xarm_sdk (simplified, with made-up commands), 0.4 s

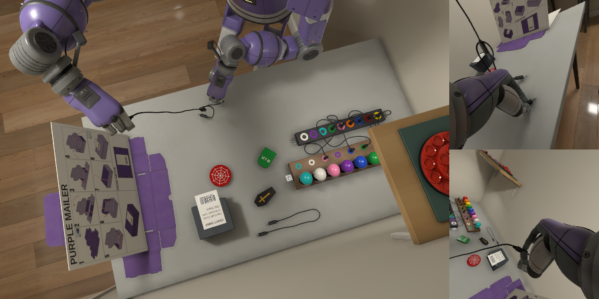R 627 -81 467, 11 26 -96, 26 93 28, 0, tips 18 36 107, 19 55 108, 6 45 63, -10 44 56. L 311 -4 17, 0 0 -100, -100 3 0, 0, tips 16 -39 124, 16 -57 125, 7 -44 68, -10 -41 60. Base. Camera 746 213 1181, -22 -9 -97, -40 92 1
right.set_servo_cartesian([626.7, -81.1, 467.1, 163.9, 2.3, 163.8])
right.set_gripper_position(0)
right.move_thumb(18.0, 35.5, 106.9)
right.move_index(18.7, 55.4, 108.2)
right.move_middle(6.2, 44.8, 63.1)
right.move_ring(-9.9, 43.6, 55.9)
left.set_servo_cartesian([310.8, -3.6, 16.5, 179.8, -0.2, -91.6])
left.set_gripper_position(0)
left.move_thumb(15.8, -38.5, 124.1)
left.move_index(16.3, -57.0, 125.2)
left.move_middle(6.5, -44.1, 67.8)
left.move_ring(-9.9, -41.3, 59.9)
base.move(0.0, 0.0, 0.0)

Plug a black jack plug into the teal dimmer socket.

right.set_servo_cartesian([629.8, -85.0, 514.1, 158.6, 2.1, 163.5])
right.move_thumb(18.9, 45.5, 101.8)
right.move_index(20.5, 45.5, 102.1)
right.move_ring(-9.9, 43.6, 55.8)
left.set_servo_cartesian([310.7, -3.8, 15.7, 179.8, -0.2, -91.6])
left.move_thumb(17.4, -43.7, 122.7)
left.move_index(17.1, -51.3, 123.3)
left.move_middle(6.5, -44.0, 67.6)
left.move_ring(-9.9, -41.3, 59.8)
base.move(0.0, -0.1, 0.0)
